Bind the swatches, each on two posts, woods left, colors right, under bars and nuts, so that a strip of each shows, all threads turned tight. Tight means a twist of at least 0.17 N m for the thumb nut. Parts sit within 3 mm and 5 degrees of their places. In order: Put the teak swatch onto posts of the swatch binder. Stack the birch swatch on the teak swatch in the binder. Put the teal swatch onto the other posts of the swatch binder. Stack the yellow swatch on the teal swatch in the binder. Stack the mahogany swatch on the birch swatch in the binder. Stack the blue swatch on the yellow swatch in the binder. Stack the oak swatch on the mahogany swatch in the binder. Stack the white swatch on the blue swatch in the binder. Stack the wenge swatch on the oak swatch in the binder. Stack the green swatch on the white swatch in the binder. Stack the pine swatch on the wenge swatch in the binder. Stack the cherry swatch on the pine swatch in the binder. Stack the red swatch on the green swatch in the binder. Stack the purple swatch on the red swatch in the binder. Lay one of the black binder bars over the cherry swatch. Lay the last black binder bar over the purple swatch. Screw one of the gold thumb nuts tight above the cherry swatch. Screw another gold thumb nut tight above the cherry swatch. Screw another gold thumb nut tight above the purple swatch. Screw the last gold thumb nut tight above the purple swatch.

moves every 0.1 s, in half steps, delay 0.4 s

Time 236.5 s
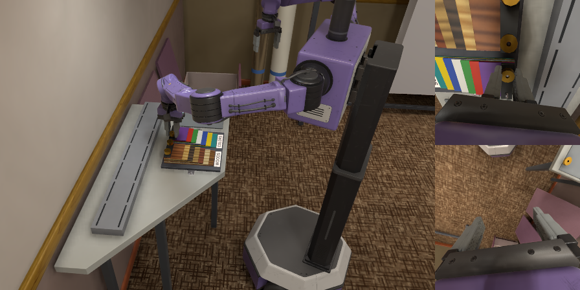C539 R556674636500600500409500458094e637617659 L458724537500600500403500523024e494642466

L498498500500522500500
hold
hold
hold
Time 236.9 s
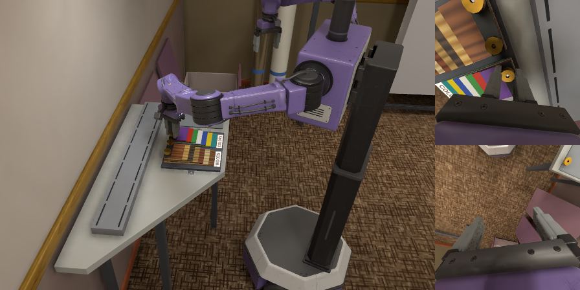C539 R556674636500600500409500458094e637617659 L458724538500600500421500562025e494644466

L498498500500502502510
L498498500500502502509
hold
L500500500
L500498500
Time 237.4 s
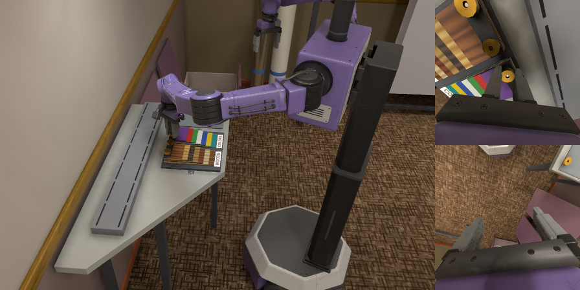C539 R556674636500600500409500458094e637617659 L458724537500600500424500565024e494644466

L500486500
L502474502500498500500e500496496
L509464516500484500500
L518466535500466500506
L537474562500446500500
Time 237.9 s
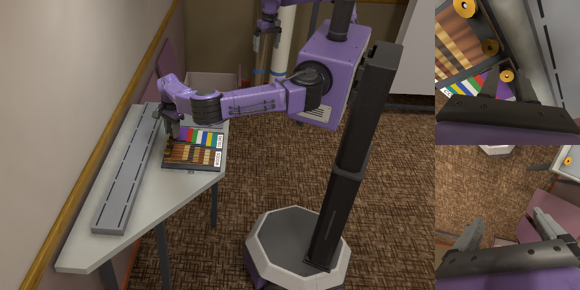C539 R556674636500600500409500458094e637617659 L458723538500600500425500566033e494643466

L554486583500428500500e491484558
L575498605502412500500e490486580
L589508620502400500500e496488594
L602518631502392500500e501488612
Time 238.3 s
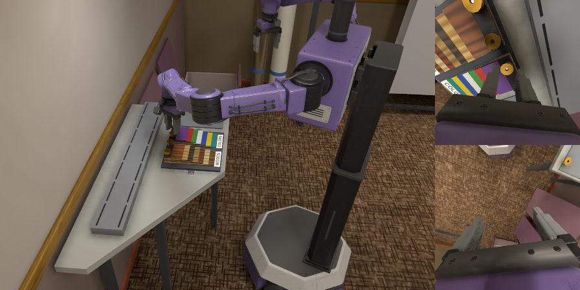C539 R556674636500600500409500458094e637617659 L459719540500600500420499560039e494642466

L608522637502388500500e510490629
L614530637502388498500e520496635
Re500504500 L612530635502390498500e532502636
L606530625502396498500e540508626
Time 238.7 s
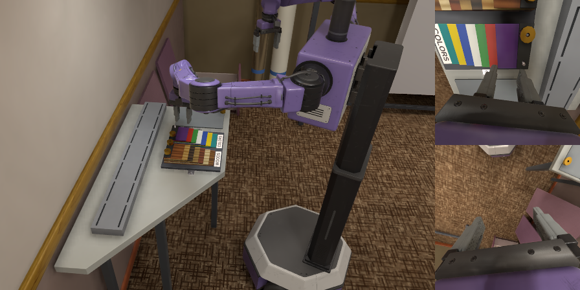C539 R556675636500600500409500458094e637618659 L470718556499600500402499517039e492639478

L599528615502406500500e549508616
L584526596500422500500e551512602
L567520577502438500500e545512578
L540514548502460500500
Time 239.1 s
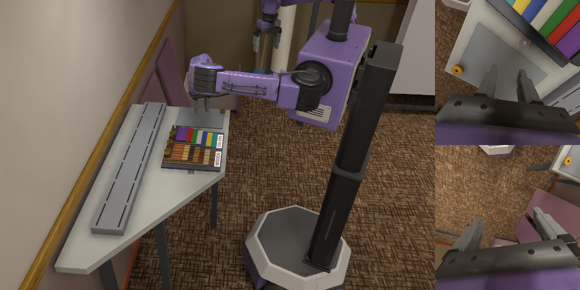C539 R556675636500600500409500458094e637618659 L488722579500600500411500455039e495638500

hold
hold
L500500500
hold
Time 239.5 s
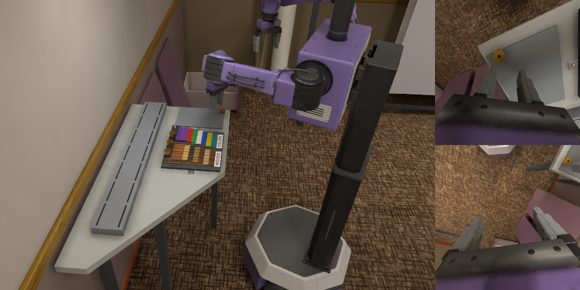C539 R556674636500600500409500458094e637617659 L503726596500600499442499418039e503640519

hold
L515512487500500498500
L525524477
L527532473
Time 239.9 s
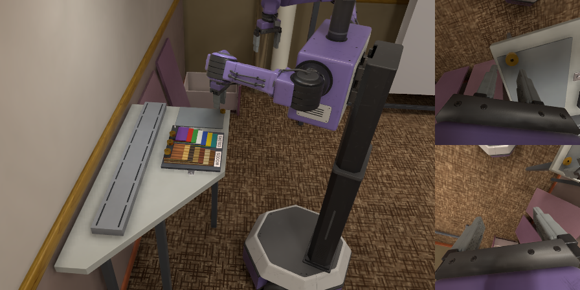C539 R556674636500600500409500458094e637617659 L505727599500600500450500413039e505641521

R500500498 L519532481
L508524490
L504514498
L500506500
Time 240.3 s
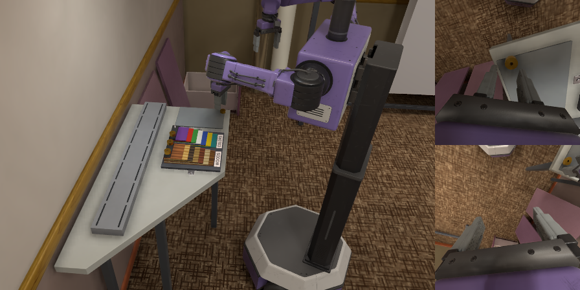C539 R556674636500600500409500458094e637617659 L507729598500600500450500414039e504641520

hold
hold
L500500498500500500479
L500500500
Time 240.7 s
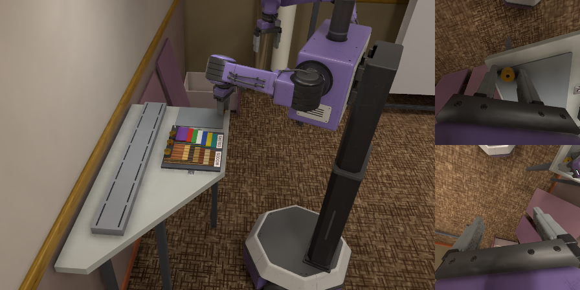C539 R556674636500600500409500458094e637618659 L509733595500600500450501413039e504642520

hold
hold
L500500500500500500491
hold
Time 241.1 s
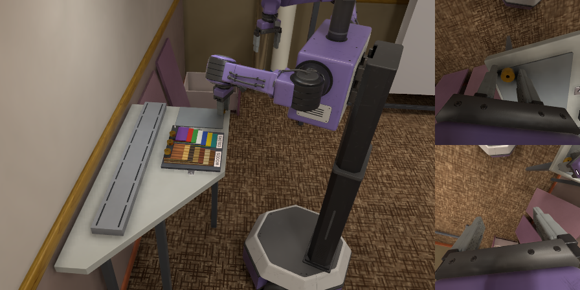C539 R556675636500600500409500458094e637618659 L509734595500600500450501414025e504642520

hold
L500488500
L496474496500498500500
L481460483500482500500e485474479
L459454466500462500500e476466463
L431452443500434500500e469454443
L407452424500412500500e465448426
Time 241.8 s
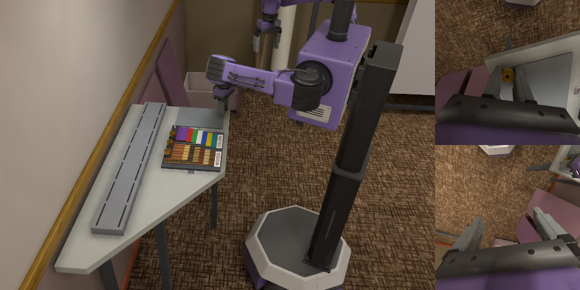C539 R556675636500600500409500458094e637618659 L509733596500600500450500414025e504642520

L388454405500392500500e466444414
L377458394500380500500e470448407
L369464388500370500500e478450411
L369472386500368500500e484460415
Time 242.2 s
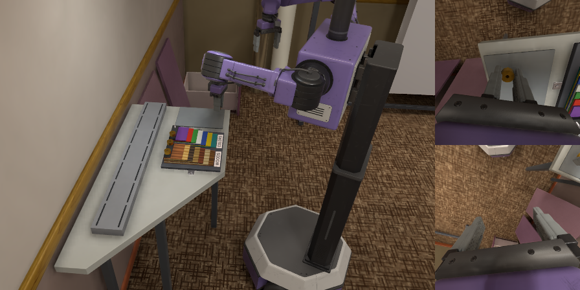C539 R556675636500600500409500458094e637617659 L502725589500600500472500404025e500636515

L375482390500372500500e489472427
L387492397498382500500e493482440
L408506412498398498500e496492456
L429514431498418498500e497500470
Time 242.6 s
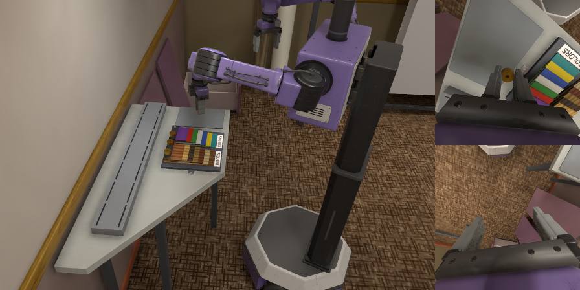C539 R556675636500600500409500458094e637617659 L481719572500600501541501409025e495627499

L456514456500448500500
hold
hold
hold
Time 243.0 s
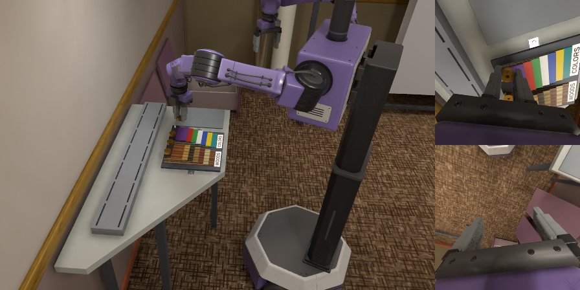C539 R556674636500600500409500458094e637617659 L463718555501600500589499454025e494623488

hold
hold
hold
L502502500
L502506502
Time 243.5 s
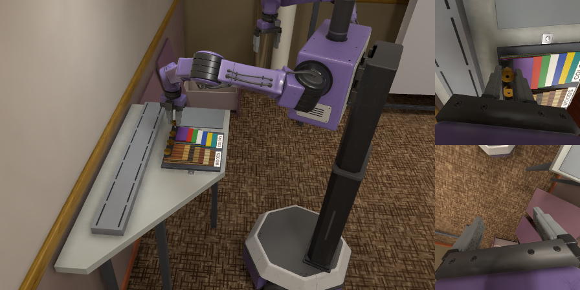C539 R556675636500600500409500458094e637617659 L459719551500600500595500469025e494624486

L502510502
L500512502
L500512500
L500512500
L500512500
L500510500
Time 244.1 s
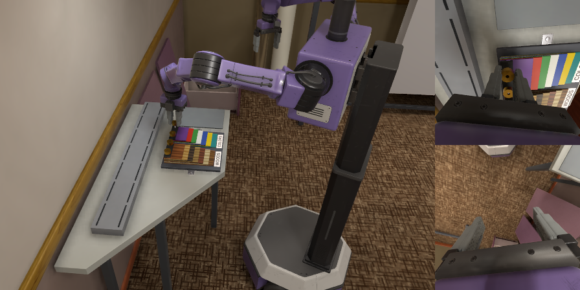C539 R556674636500600500409500458094e637617659 L459720551500600500595500469025e494624486

L502508500
L500500500
hold
hold
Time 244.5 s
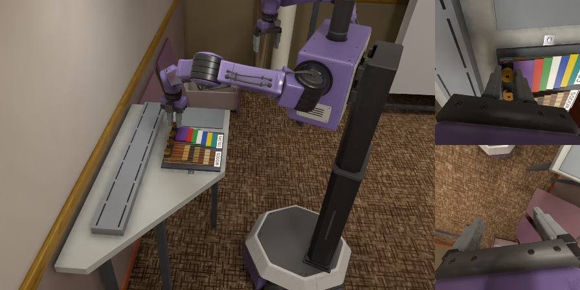C539 R556675636500600500409500458094e637617659 L459722551500600500595500469025e493625487

hold
hold
hold
L502500500500532500500
L502500500500566500500
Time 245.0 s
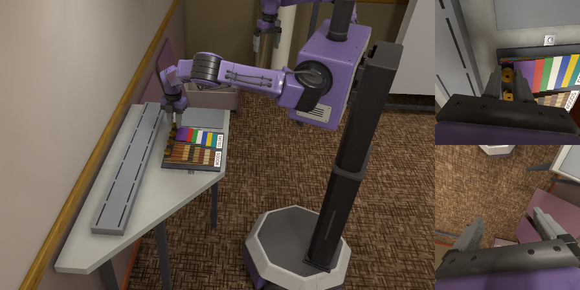C539 R556675636500600500409500458094e637617659 L459723551500600500595500469025e493625487

L500500500500604500500e495524486
L500500500500628500500
L500500500500642500500e495534478
L500500500500648500500
L500500500500648500500e497530482
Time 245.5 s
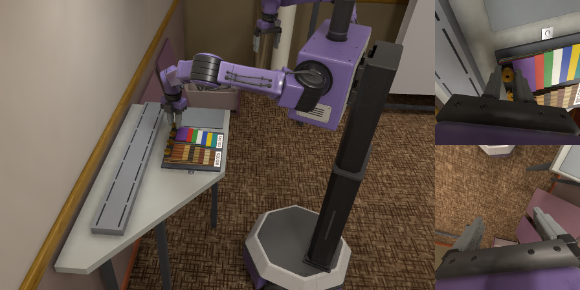C539 R556675636500600500409500458094e637617659 L459723551500600500586500449025e493626487

L500500500500648500500
L500500500500648500500e499528484
L498500500500648500500
Re500504502 L498500500500650500500e499530488
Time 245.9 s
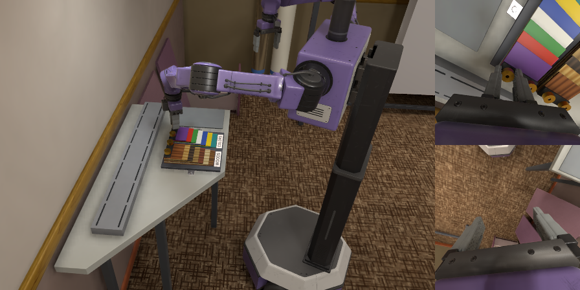C539 R556675636500600500409500458094e637618659 L459723551500600500522500403025e493631484

L498500500500650500500
L498500500500648500500e500526490
L498500500500648500500
L498500502500648500500e500530494
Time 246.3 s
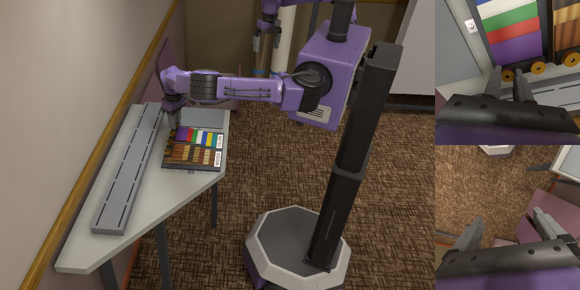C539 R556675636500600500409500458094e637618659 L459723551500600500441500419025e492635481

Re500496498 L498500502500650500500
L498500502500650500500
L500500502500650500500e502522494
L500500502500648500500
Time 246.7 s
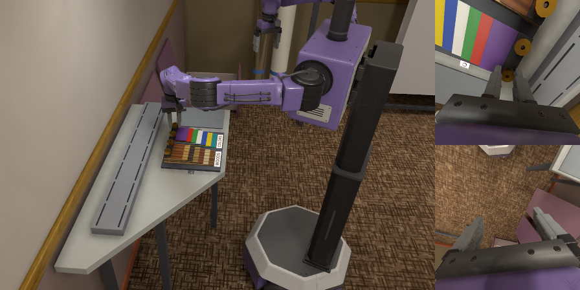C539 R556674636500600500409500458094e637618659 L459723551500600500400500493025e492639479

L500500502500648500500e502522496
L500500502500648500500
L500500502500650500500e502524500
L500500502500650500500
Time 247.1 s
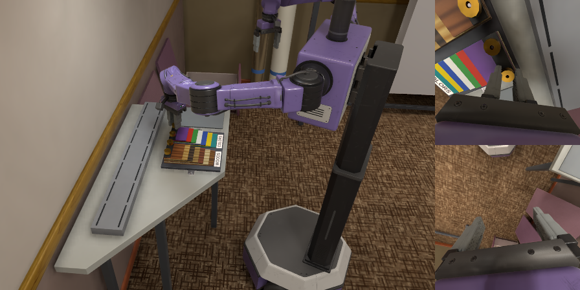C539 R556674636500600500409500458094e637618659 L459723551500600500430500571025e492643478

L500500502500650500500
L500500502500648500500e502516500
L500500500500644500500
L500500500500628500500e504522496
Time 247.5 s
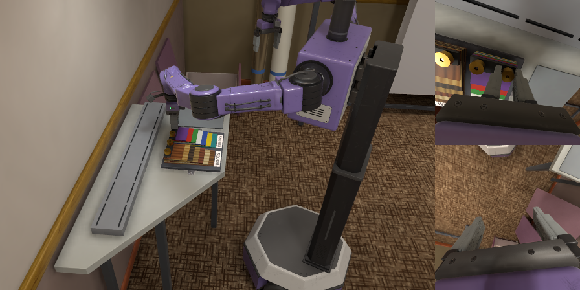C539 R556674636500600500409500458094e637618659 L459723551500600500508500600025e493647477

L500500500500600500510
L500500500500536500508
L500502500500470500500
L500500500500408500500e498490502
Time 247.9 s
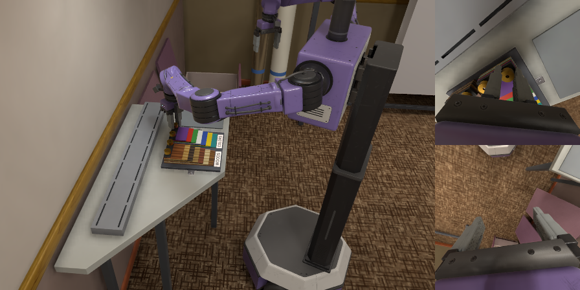C539 R556675636500600500409500458094e637618659 L459723551500600500580500559025e493649477

L500500500500374500500
L500500500500358500500e498486502
L502500500500354500500
L502500498500352500500e496484506
